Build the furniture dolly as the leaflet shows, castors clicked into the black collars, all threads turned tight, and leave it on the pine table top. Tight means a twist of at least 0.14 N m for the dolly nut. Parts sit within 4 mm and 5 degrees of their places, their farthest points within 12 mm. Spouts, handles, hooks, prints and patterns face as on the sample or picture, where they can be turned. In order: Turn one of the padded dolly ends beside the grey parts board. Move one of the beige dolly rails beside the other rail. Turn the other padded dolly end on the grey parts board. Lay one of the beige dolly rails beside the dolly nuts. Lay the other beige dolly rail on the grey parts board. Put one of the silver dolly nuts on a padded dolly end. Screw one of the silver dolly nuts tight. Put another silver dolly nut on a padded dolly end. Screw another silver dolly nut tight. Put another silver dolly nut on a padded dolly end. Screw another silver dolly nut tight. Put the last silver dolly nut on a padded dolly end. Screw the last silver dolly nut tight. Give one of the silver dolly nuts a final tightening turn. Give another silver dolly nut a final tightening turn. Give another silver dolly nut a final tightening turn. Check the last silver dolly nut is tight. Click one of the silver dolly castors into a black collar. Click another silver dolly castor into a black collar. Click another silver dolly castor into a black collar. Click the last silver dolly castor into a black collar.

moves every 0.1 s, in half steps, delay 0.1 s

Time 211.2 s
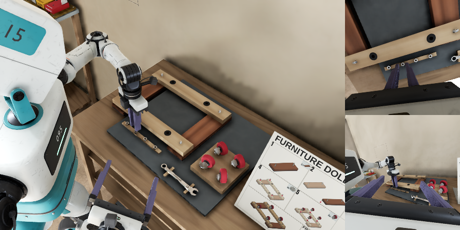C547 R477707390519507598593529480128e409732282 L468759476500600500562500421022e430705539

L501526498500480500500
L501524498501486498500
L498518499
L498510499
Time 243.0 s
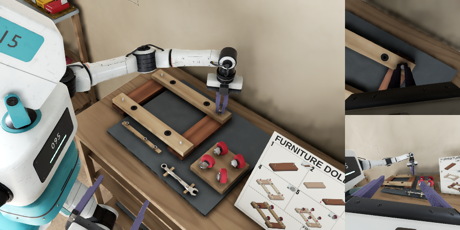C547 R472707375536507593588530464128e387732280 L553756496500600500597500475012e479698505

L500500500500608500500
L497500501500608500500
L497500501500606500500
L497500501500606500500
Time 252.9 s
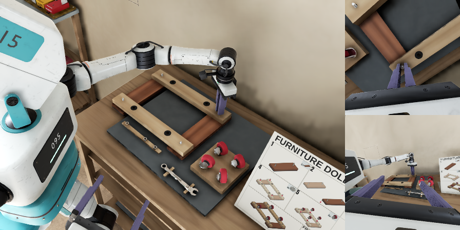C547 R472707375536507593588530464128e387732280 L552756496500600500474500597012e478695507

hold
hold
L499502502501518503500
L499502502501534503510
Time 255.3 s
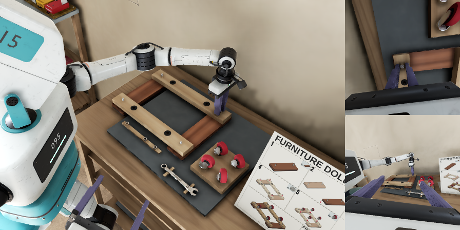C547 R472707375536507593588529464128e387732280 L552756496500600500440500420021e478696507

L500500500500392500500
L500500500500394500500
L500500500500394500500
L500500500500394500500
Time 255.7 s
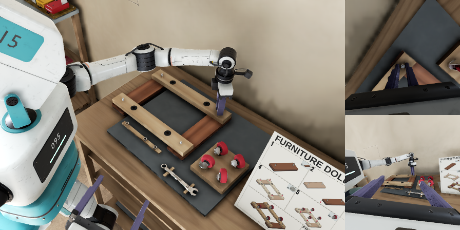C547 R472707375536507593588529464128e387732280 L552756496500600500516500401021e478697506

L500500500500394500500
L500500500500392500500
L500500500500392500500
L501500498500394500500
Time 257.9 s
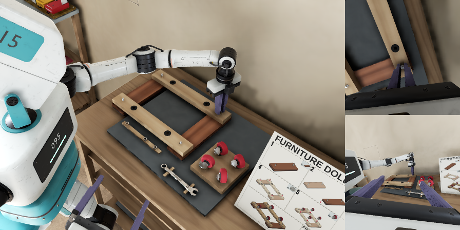C547 R472707375536507593588530464128e387732280 L552756496500600500583500555012e478699506

L498500499500578500500
L498500499500592500500
L498500499499588502500
L498500499499556502500
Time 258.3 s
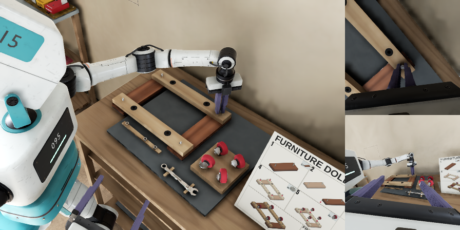C547 R472707375536507593588530464128e387732280 L552756496500600500599500513012e478699506

L498500499500520500500
hold
hold
L496500498500540500500
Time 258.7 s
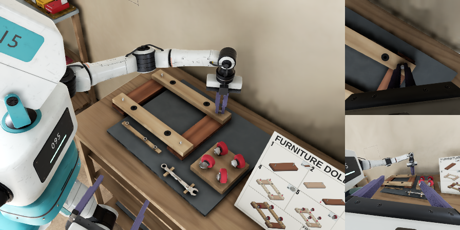C547 R472707375536507593588530464128e387732280 L553756496500600500599500489012e478698506

L496500498500578500500
L496500498499592502500
L496500500501588503500
L496500500502556501500
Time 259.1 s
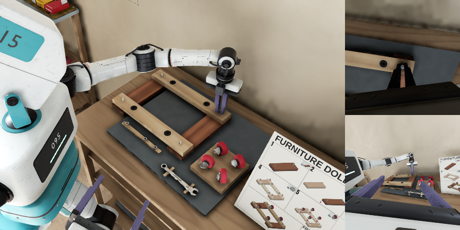C547 R472707375536507593588530464128e387732280 L553756496500600500584500446012e478698506

L496500500499520502500
L496500500499504502500
hold
hold
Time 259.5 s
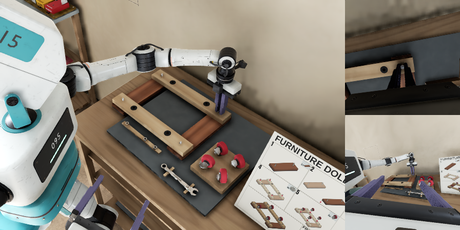C547 R472707375536507593588530464128e387732280 L553756496500600500569500427012e478698506

L496500500501540503500
L496500500501578503500
L496500500499592502500
L496500500499586502500
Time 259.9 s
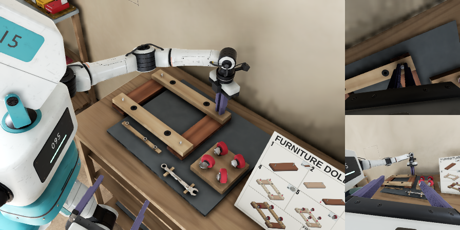C547 R472707375536507593588530464128e387732280 L553756496500600500546500411012e478697506

L496500500502554501500
L496500500502520501500
L496500500499506502500
hold
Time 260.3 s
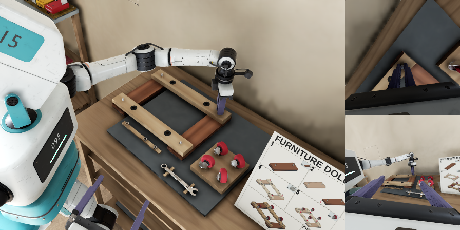C547 R472707375536507593588530464128e387732280 L553756496501600500506500400012e478697507

hold
L496500500501538503500
L496500500501578503500
L495500502499592502500
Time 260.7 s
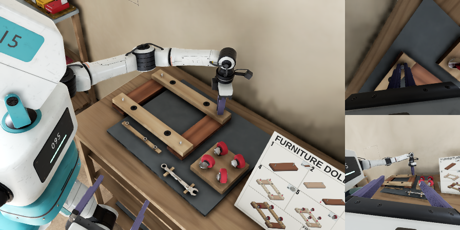C547 R472707375536507593588530464128e387732280 L553756496500600500495500400012e478697506

L497500503499586502500
L497500503502554501500
L497500503502520501500
hold
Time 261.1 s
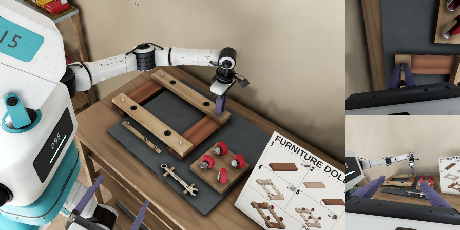C547 R472707375536507593588530464128e387732280 L553756496500600500442500419012e478697507

hold
L497500503501540503500
L497500503502578501500
L497500503502592501500
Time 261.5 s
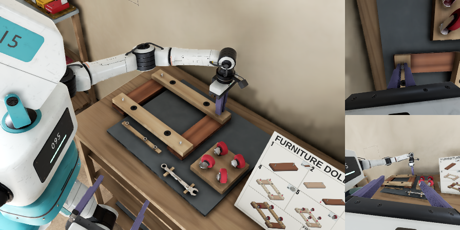C547 R472707375536507593588530464128e387732280 L553756496500600500432500427012e478696507

L497500503499586502500
L498500504499554502500
L498500504502520501500
hold
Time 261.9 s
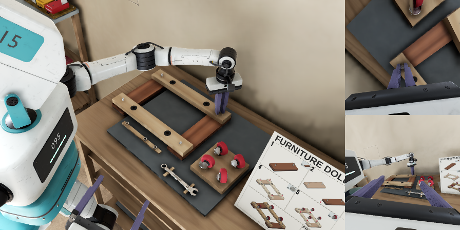C547 R472707375536507593588530464128e387732280 L552756496500600499403500475012e478696507

hold
L498500504500540500500
L498500504502578501500
L499500502502592501500
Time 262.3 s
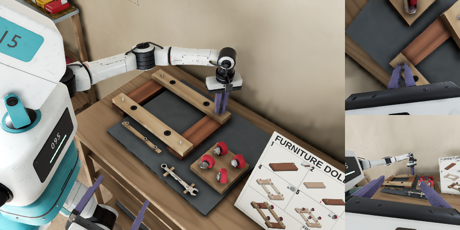C547 R472707375536507593588529464128e387732280 L552756496501600499401500488012e478696507

L499500502502586501500
L499500502502554501500
hold
hold
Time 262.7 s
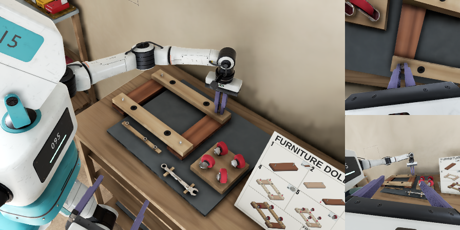C547 R472707375536507593588529464128e387732280 L552756496500600500410501544012e478696507

hold
L501502503502540501500
L501502503502578501500
L501502503502592501500
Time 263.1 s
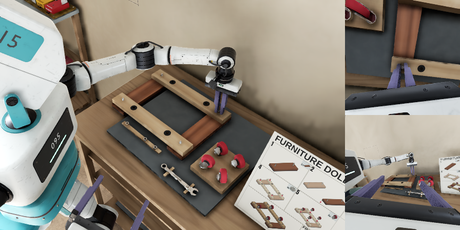C547 R472707375536507593588529464128e387732280 L552756496500600499416501555012e478696507

L502502501502586501500
L502500501502554501500
L502500501502520501500
hold
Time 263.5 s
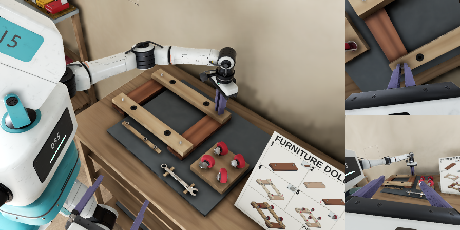C547 R472707375536507593588529464128e387732280 L552756496500600500459500591012e478695507

L502502501500500500500
L502502501500506500500
L502502501500540500500
L502502501500570500500
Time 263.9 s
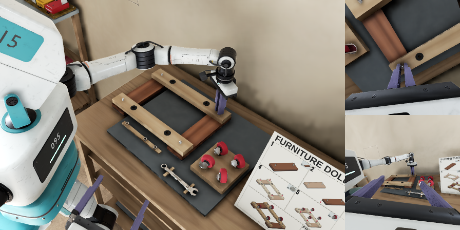C547 R472707375536507593588529464128e387732280 L552756496500600500462500593012e478695507

L502502501500552500500
hold
L502500501502504501500
hold
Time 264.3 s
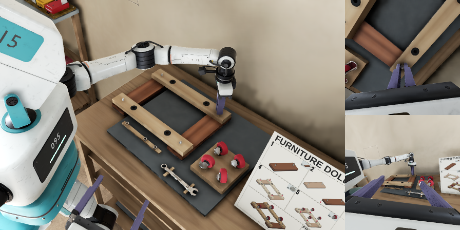C547 R472707375536507593588529464128e387732280 L552756496500600499495500600012e478695507

hold
L503502499501498498510
L503502499500498500509
L502502501500500500500
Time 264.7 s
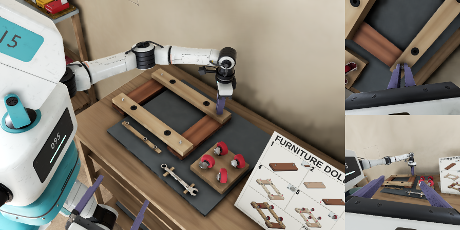C547 R472707375536507593588529464128e387732280 L552756496500600500495500600012e478695507

hold
hold
hold
L502502496500492500500
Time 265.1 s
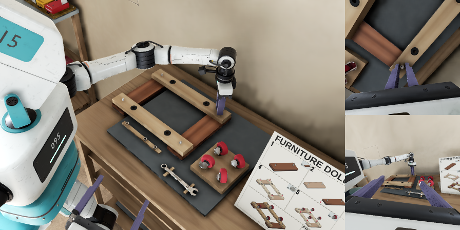C547 R472707375536507593588529464128e387732280 L552756497500600500495500600021e478695507

L501502498500456500500
L501502498500416500500
L500500500500396500500
L500500500500392500500
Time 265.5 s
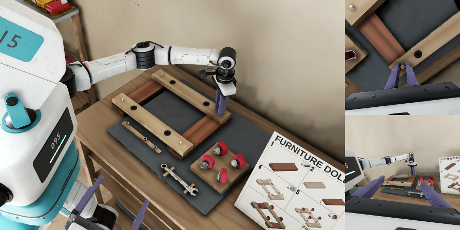C547 R472707375536507593588529464128e387732280 L552756496500600500464500593021e478695507

L500500500500392500500
L500500500500394500500
L500500500500394500500
L500500500500392500500
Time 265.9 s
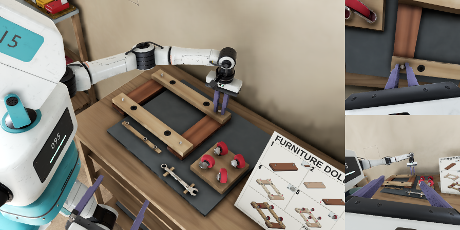C547 R472707375536507593588529464128e387732280 L552756496500600500408500538021e478696507

L500500500500392500500
L500500500500394500500
L500500500500394500500
L500500500500394500500
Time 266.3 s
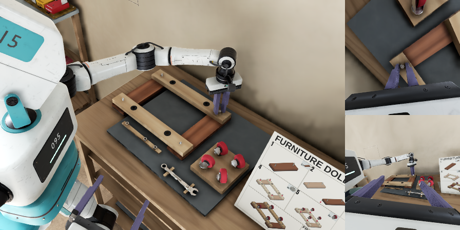C547 R472707375536507593588529464128e387732280 L552756496500600500408500460021e478696507

L500500500500394500500
L500500500500392500500
L500500500500392500500
L500500500502394501500
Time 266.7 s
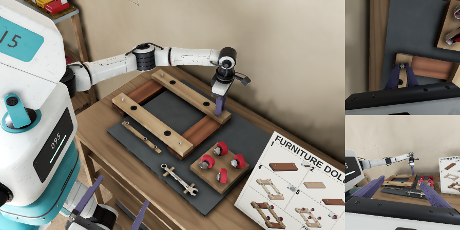C547 R472707375536507593588529464128e387732280 L552756496500600500466500406021e478697507

L500500500502394501500
L501500498501394498500
L500500500501394498500
L500500500500392500500
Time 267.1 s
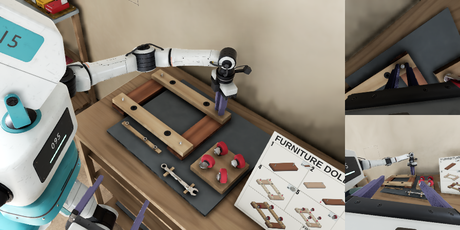C547 R472707375536507593588530464128e387732280 L552756496500600500544500410021e478698506

L500502500500392500500
L500500500500394500500
L500500500500394500500
L500500500500394500500
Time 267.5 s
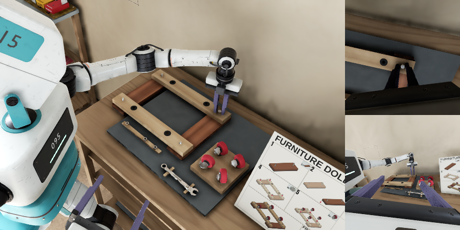C547 R472707375536507593588530464128e387732280 L552756496500600500595500469021e478698506

L500500500500392500500
L500500500500400500500
L500500500500438500500
L500500500500478500500
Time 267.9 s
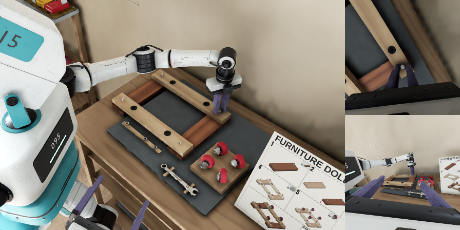C547 R472707375536507593588529464128e387732280 L552756496500600500589500546021e478699506

hold
L500500500500500500495
hold
hold
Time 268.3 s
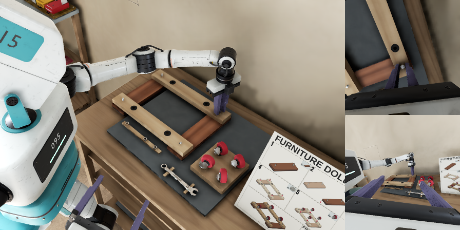C547 R472707375536507593588529464128e387732280 L552756496500600500584500555021e478699506

L500500500500502500495
hold
L498500499500500500496
hold
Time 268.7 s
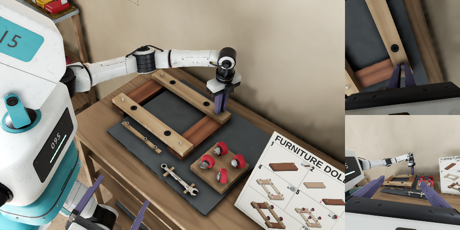C547 R472707375536507593588529464128e387732280 L552756496500600500584500554012e478699506

hold
hold
hold
L500502500501538503500
L500502500501578503500
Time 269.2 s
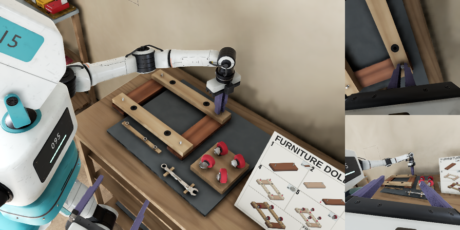C547 R472707375536507593588529464128e387732280 L552756496500600500586500551012e478699506

L500502500500592500500
L498502499498586499500
L498500499500554500500
hold
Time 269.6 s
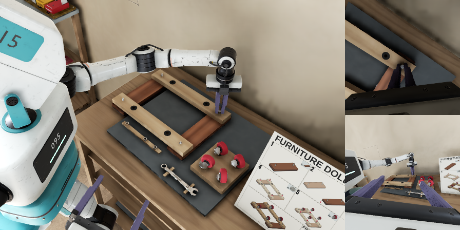C547 R472707375536507593588529464128e387732280 L552756496500600500600500491012e478699506

hold
L498502499499500502500
hold
hold
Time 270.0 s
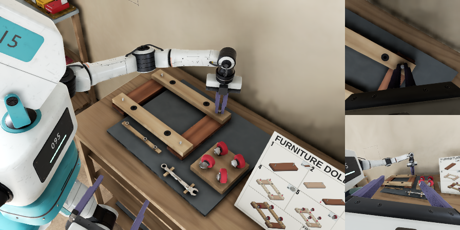C547 R472707375536507593588529464128e387732280 L552756496500600500599500487012e478698506

L498502499500538500500
L498502499500576500500
L498500499499590502500
L498500499499586502500
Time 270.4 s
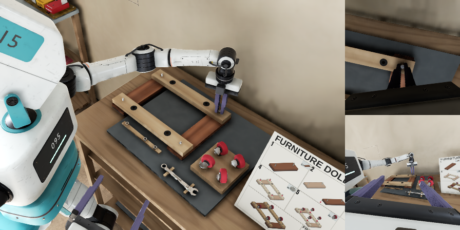C547 R472707375536507593588529464128e387732280 L552756496501600500588500452012e478698507

L498500499499554502500
hold
hold
L498502499500500500500
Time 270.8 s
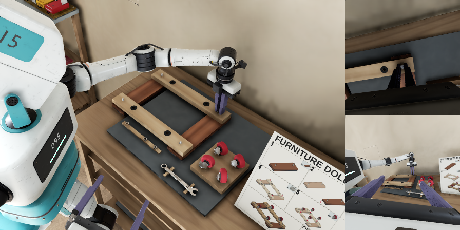C547 R472707375536507593588530464128e387732280 L552756496500600500568500427012e478698506

hold
hold
L498502499501538503500
L498502499501576503500
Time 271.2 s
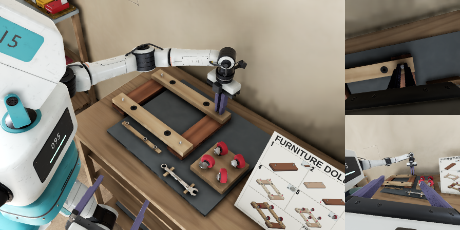C547 R472707375536507593588529464128e387732280 L552756496500600500565500424012e478698507

L498502499500590500500
L498502499500586500500
L498500499499554502500
L498500499499520502500
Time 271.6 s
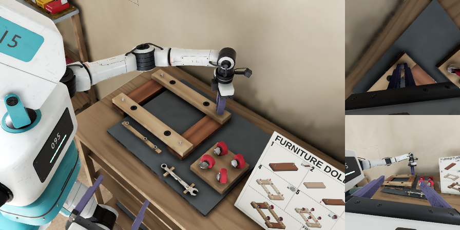C547 R472707375536507593588529464128e387732280 L552756496501600500508500400012e478697507

hold
hold
L498502499499538502500
L498502499499576502500
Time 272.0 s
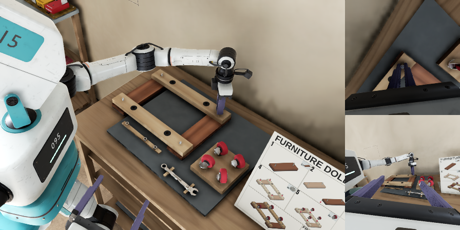C547 R472707375536507593588529464128e387732280 L552756496500600500501500400012e478697507

L498502499500590500500
L498500499500586500500
L500500500499554502500
L500500500499520502500
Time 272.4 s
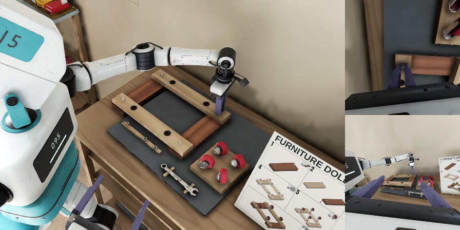C547 R472707375536507593588529464128e387732280 L552756496501600500442500418012e478697507

hold
hold
L500502500500538500500
L500502500502576501500
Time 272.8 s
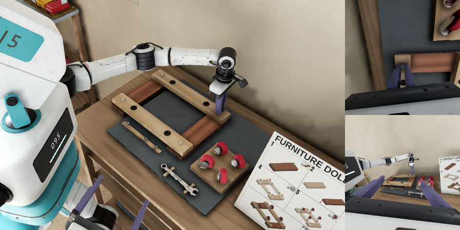C547 R472707375536507593588529464128e387732280 L552756496500600500436500423012e478697507

L500502500502590501500
L500502500499586502500
L500500500499554502500
L500500500500520500500
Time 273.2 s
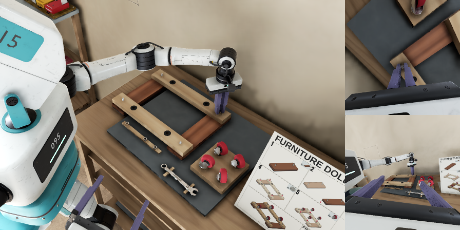C547 R472707375536507593588529464128e387732280 L552756496500600500403500475012e478696507

hold
hold
L500502500500538500500
L500502500500576500500
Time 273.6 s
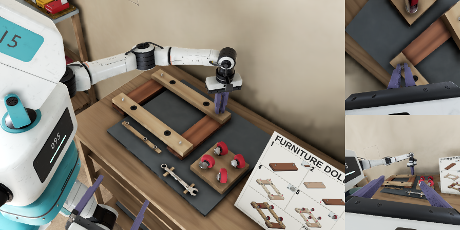C547 R472707375536507593588529464128e387732280 L552756496500600500402500482012e478696507

L500502500499590502500
L500500500499586502500
L500500500500554500500
L500500500500520500500
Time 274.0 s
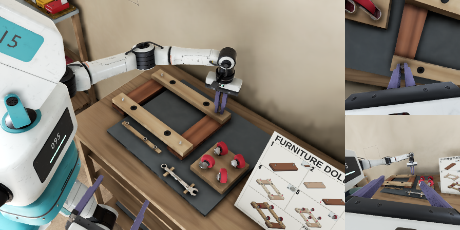C547 R472707375536507593588529464128e387732280 L552756496500600500410500543012e478696507

hold
hold
L500502500500538500500
L502502501500576500500
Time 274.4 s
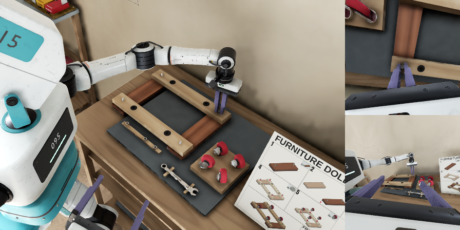C547 R472707375536507593588529464128e387732280 L552756496500600500413500549012e478696507

L502502501502590501500
L502502501502586501500
L502502501500554500500
L502500501500520500500
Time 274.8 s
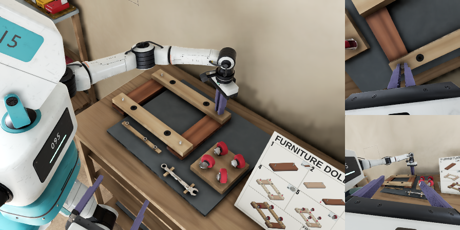C547 R472707375536507593588529464128e387732280 L552756496500600500458500591012e478695507

hold
hold
L503502499500538500500
L503502499500570500500
